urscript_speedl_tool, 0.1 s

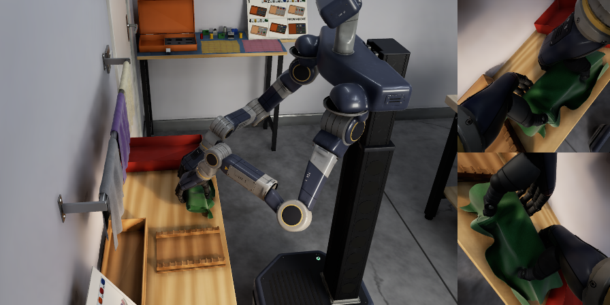R -115 1015 1374, -5 99 14, -88 2 -47, 56, tips 21 0 125, 20 76 125, 3 65 125, -13 68 122, -27 88 110. L -102 996 1266, 12 99 11, 96 -9 -27, 64, tips 20 -6 125, 20 -89 125, 3 -82 126, -13 -78 122, -28 -78 109. Base. Camera 1057, 1 54 84, 100 -1 0

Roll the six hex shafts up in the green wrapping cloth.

speedl(in_tool([0.000, -0.001, -0.017, 0.02, -0.11, 0.01]), a=5) # right
rq_move(232) # right
set_thumb([0.002, 0.011, -0.001]) # right
set_index([0.003, -0.015, -0.007]) # right
set_middle([0.004, -0.012, 0.003]) # right
set_ring([0.000, 0.000, 0.000]) # right
set_little([0.000, 0.000, 0.000]) # right
speedl(in_tool([-0.002, 0.001, -0.008, 0.04, 0.09, 0.03]), a=5) # left
rq_move(215) # left
set_thumb([0.000, 0.000, 0.000]) # left
set_index([0.000, 0.000, 0.000]) # left
set_middle([0.000, 0.000, 0.000]) # left
set_ring([0.000, 0.000, 0.000]) # left
set_little([0.000, 0.000, 0.000]) # left
set_base([0.000, 0.000, 0.00])
